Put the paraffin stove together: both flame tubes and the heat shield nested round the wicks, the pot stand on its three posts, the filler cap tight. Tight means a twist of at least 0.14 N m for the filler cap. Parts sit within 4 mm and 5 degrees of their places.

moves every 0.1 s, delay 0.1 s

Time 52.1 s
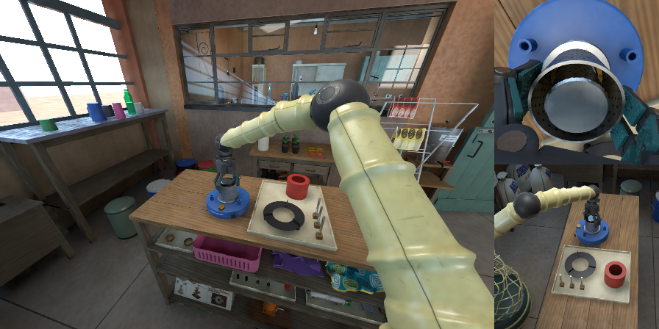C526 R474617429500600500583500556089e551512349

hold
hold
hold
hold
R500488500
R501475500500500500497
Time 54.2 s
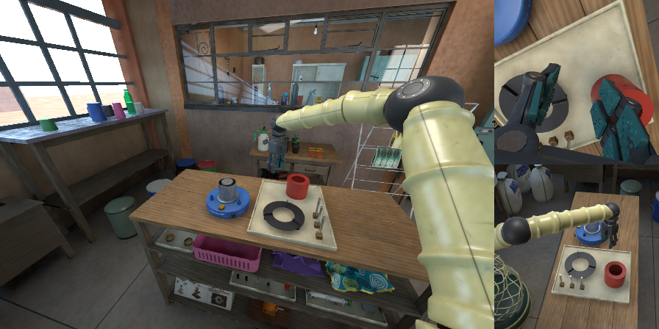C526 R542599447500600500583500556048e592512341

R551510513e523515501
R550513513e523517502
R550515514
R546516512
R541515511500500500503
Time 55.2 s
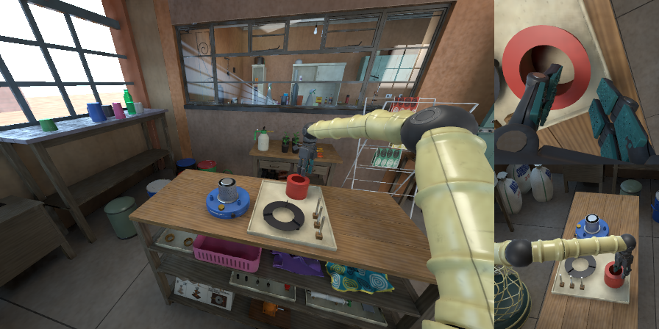C526 R580611457500600500583500556047e606524343

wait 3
R499499500
hold
hold
R499506501e503506502
R499513502e502509504
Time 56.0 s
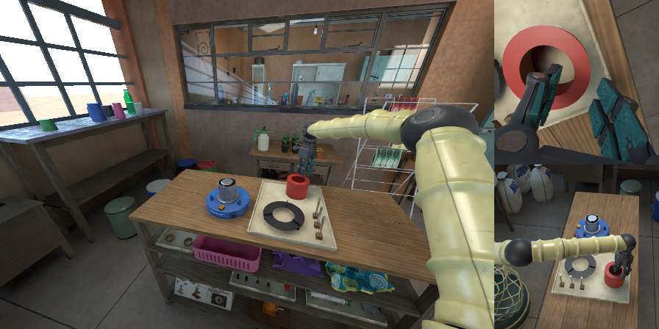C526 R580611457500600500583500556047e606524343

R500516502
R500513500
R499508499
R499504499
hold
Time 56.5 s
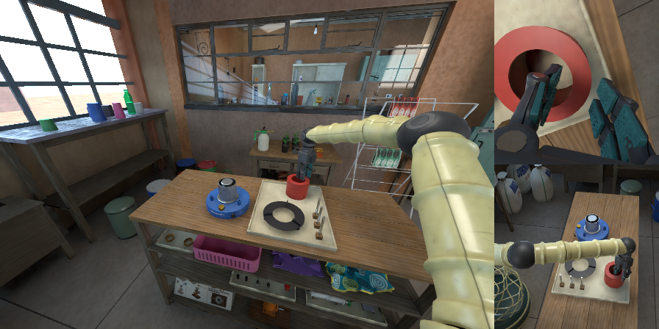C526 R579617457500600500583500556047e606528344

R500500500
R500499500500500500473
hold
hold
hold
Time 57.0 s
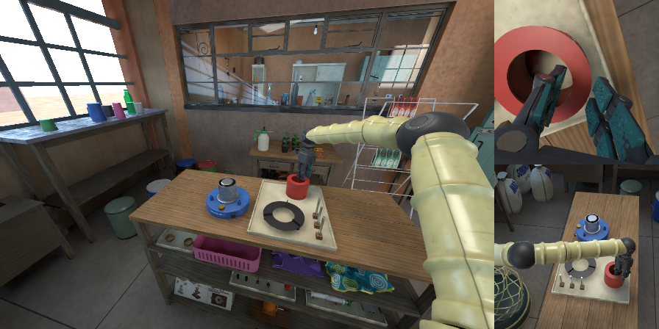C526 R579618458500600500583500556031e606528345

R500500499
hold
R500495499
R499486500
R499479500
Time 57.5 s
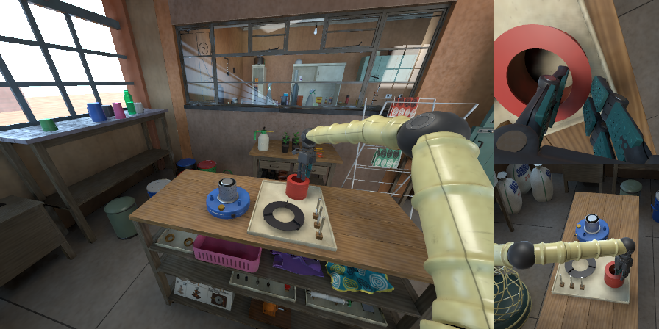C526 R580617457500600500583500556030e606528344

R499478499
R499484499
R499493500
hold
hold
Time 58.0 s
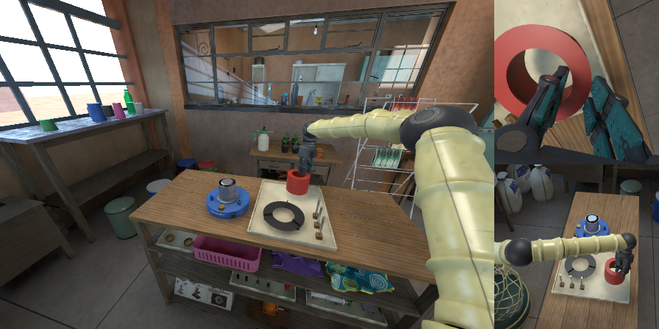C526 R580609457500600500583500556030e606524343

hold
hold
hold
R499499499
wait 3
R490494497
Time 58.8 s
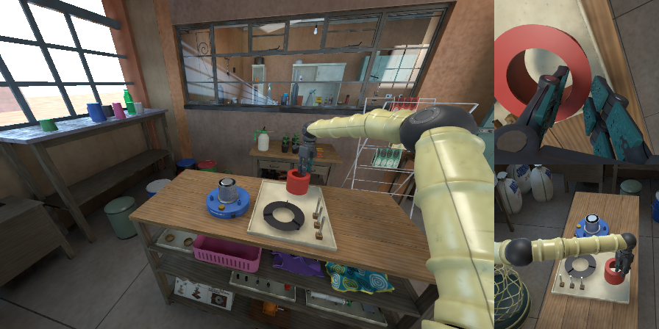C526 R579609457500600500583500556030e605524343

R480488495
R468481492e491488497
R461477490e489486497
R458476490e485484497
R456475490500500501500
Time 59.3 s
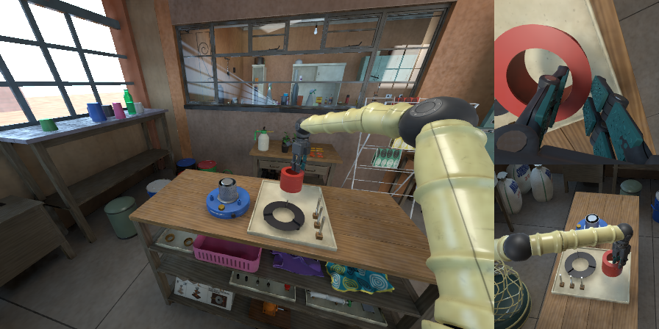C526 R567603454501600500583499556030e602519342

R455476489
R455475489
R455475489
R455475489e479487498
R455474489e479489498
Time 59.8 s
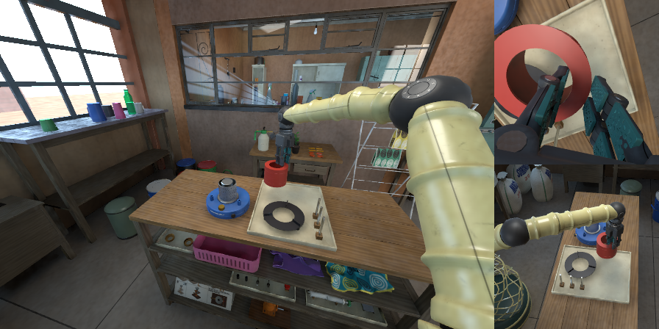C526 R543590449500600500583500556030e590509340

R455475489e478488498
R455476489e476488498
R454478489e475489498
R453483489e474491499
R451489489e473493500
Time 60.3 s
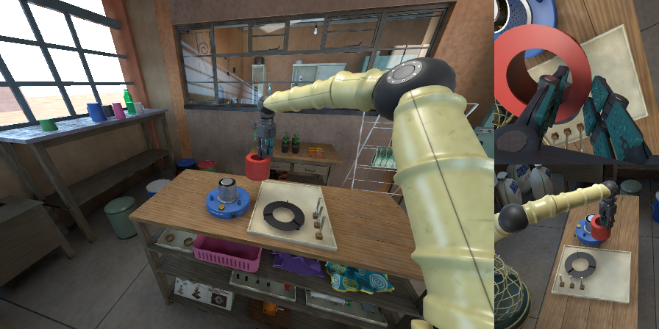C526 R519577443500600500583500556030e578503339

R451497488e472496502
R451503488e472498502
R454505489e473500503
R459505490500500501500e476501502
R469505492e482501502
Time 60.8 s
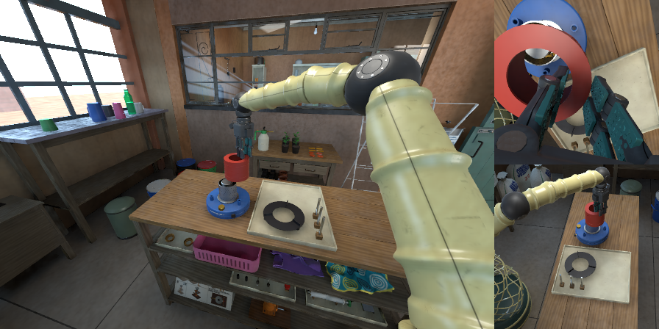C526 R493576437501600500583499556030e562501340

R480503495e489501501
R490501497e495500501
Re499500500
hold
hold
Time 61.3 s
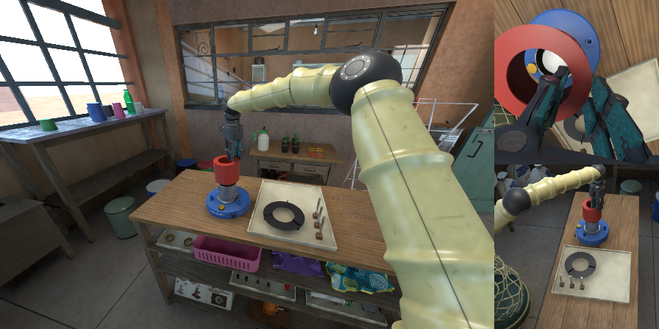C526 R483578435500600500583500556030e556501341

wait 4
R500499500
hold
hold
hold
R499511499501500499500
R499524498
R499537499501500500500
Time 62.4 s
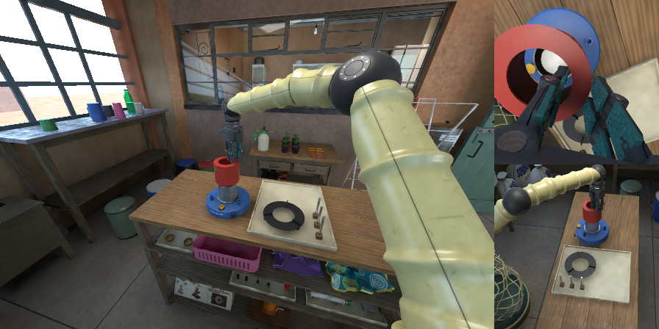C526 R483583435501600501583499556030e556501341

R500544500e502513510
R500543500500500500500e502515511
R500537500e501513510
R499526499e500509507
R500516499e500506504
